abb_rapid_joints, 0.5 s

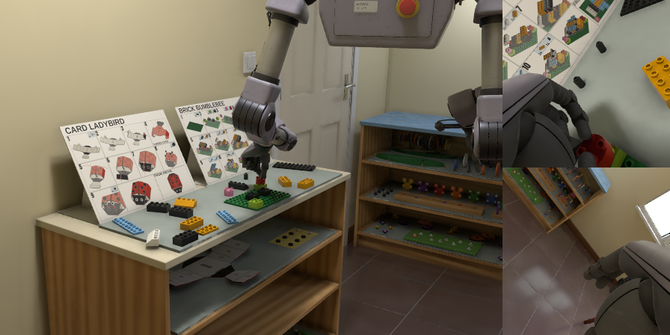R joints -19 6 125 158 68 -166, 377 -259 971, 3 -32 -95, 96 -24 11, 96, tips 15 -12 123, 26 105 124, 5 106 125, -16 106 122, -40 102 103. L joints -18 14 92 -19 -50 59, 349 425 855, 0 0 -100, -74 -67 0, 5, tips 15 -31 107, 22 -59 108, 5 -44 74, -11 -40 65, -27 -37 59. Torso joints 635. Base. Camera -1349 -169 1361, 91 33 -25, 35 -94 1
T_ROB_R: MoveAbsJ [-19.1,5.6,124.7,157.8,68.2,-166.0], vmax, fine, tool0;
T_ROB_R: g_MoveTo 96.0;
T_ROB_R: Set_thumb [15.0,-12.1,123.1];
T_ROB_R: Set_index [25.9,105.4,124.4];
T_ROB_R: Set_middle [5.0,106.3,125.3];
T_ROB_R: Set_ring [-16.1,106.2,121.7];
T_ROB_R: Set_little [-39.7,102.0,103.2];
T_ROB_L: MoveAbsJ [-18.5,14.2,92.3,-18.7,-49.6,59.2], vmax, fine, tool0;
T_ROB_L: g_MoveTo 4.8;
T_ROB_L: Set_thumb [15.5,-31.4,106.6];
T_ROB_L: Set_index [22.0,-58.8,107.7];
T_ROB_L: Set_middle [5.0,-43.6,74.0];
T_ROB_L: Set_ring [-11.3,-40.3,65.2];
T_ROB_L: Set_little [-27.0,-37.5,59.0];
Set_torso [635.1];
Set_base [0.0,0.0,0.0];

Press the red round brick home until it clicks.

T_ROB_R: MoveAbsJ [-19.1,5.7,124.8,157.9,68.3,-166.0], vmax, fine, tool0;
T_ROB_R: Set_thumb [15.0,-12.0,123.1];
T_ROB_L: MoveAbsJ [-18.4,14.0,91.7,-18.9,-49.3,59.3], vmax, fine, tool0;
T_ROB_L: g_MoveTo 0.0;
T_ROB_L: Set_thumb [16.4,-37.1,106.1];
T_ROB_L: Set_index [21.9,-56.2,107.4];
T_ROB_L: Set_middle [5.0,-43.5,69.6];
T_ROB_L: Set_ring [-11.3,-40.0,61.6];
T_ROB_L: Set_little [-27.0,-38.0,56.2];
Set_base [0.1,0.0,0.0];
